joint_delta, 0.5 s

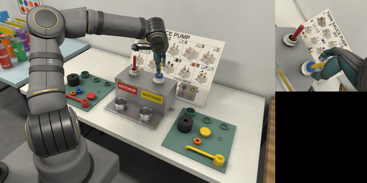R joints -52 49 -86 103 -98 -56 108, 550 -52 189, 1 -13 -99, 98 21 -2, 46, tips 13 10 105, 20 68 105, 6 69 105. Torso joints 534. Base. Camera -136 -322 616, 70 38 -60, 49 -87 2

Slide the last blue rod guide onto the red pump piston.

R389442417480420416520499t500500500i500500500m500500500 B500500500
